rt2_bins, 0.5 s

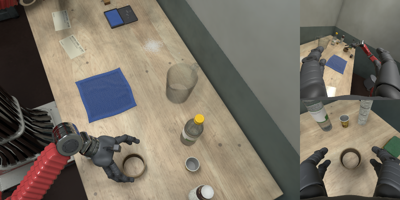R 528 -575 108, 59 -37 -71, -53 -85 0, 110, tips 19 -63 147, 18 63 147, -18 63 147, -18 -63 147. L 528 77 375, 11 -99 -10, -89 -14 43, 126, tips 18 74 147, 18 -74 147, -18 -74 147, -18 74 147. Camera 488 -751 924, 22 39 -90, 90 -43 4

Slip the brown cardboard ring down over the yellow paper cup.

0 117 133 128 130 130 128 31 128 128 128 128 128 128 128 128 128 128 128 128 128 128 128 128 128 128 0 128 128 128 128 128 128 128 128 128 128 128 128
